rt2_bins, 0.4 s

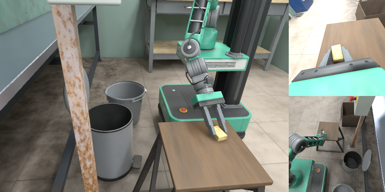R 189 590 475, -16 75 -65, 98 21 0, 37. Camera 531 1130 945, -11 -86 -50, -99 11 3

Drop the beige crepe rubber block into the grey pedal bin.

0 132 125 148 128 128 123 255
